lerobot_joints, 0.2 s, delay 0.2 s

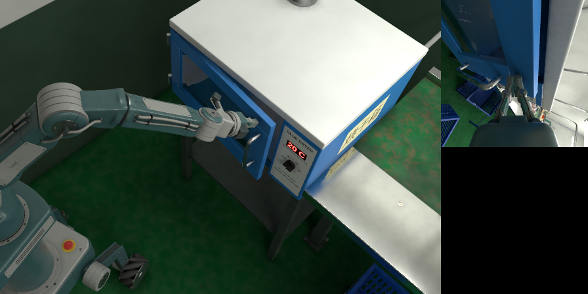R joints 46 40 82 73 15 10, 572 -503 991, 72 -39 -57, 47 -32 82, 0. Base. Camera -207 -734 2117, 50 20 -84, 47 -88 6
{"j1.pos": 46.2, "j2.pos": 40.1, "j3.pos": 81.5, "j4.pos": 73.4, "j5.pos": 15.3, "j6.pos": 10.1, "grip.pos": 0, "forward.pos": 0.0, "left.pos": 0.0, "turn_left.pos": 0.0}

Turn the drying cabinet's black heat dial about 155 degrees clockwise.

{"j1.pos": 46.8, "j2.pos": 44.7, "j3.pos": 74.1, "j4.pos": 72.3, "j5.pos": 20.0, "j6.pos": 7.8, "grip.pos": 0, "forward.pos": -0.1, "left.pos": 0.0, "turn_left.pos": 0.0}
